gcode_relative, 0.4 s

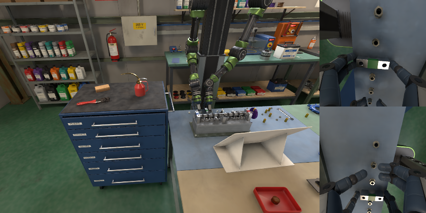R 302 -216 31, 0 0 -100, -98 -17 0, 22, tips 0 -20 129, 12 19 131, -12 19 131. L 297 -113 18, 0 0 -100, 100 -2 0, 75, tips 0 47 146, 12 -47 147, -12 -45 146. Base. Camera 1370 -577 802, -83 4 -56, 6 100 -2

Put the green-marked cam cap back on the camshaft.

T1 G91 G1 X0.0 Y0.0 Z0.0 A0.0 B0.0 C0.0 S21.4
T2 G91 G1 X0.0 Y0.0 Z0.0 A0.0 B0.0 C0.0 S61.8
T2 M100 (thumb) 0.0 -5.1 -6.7
T2 M100 (index) 0.0 7.5 -8.0
T2 M100 (middle) 0.0 4.3 -5.3
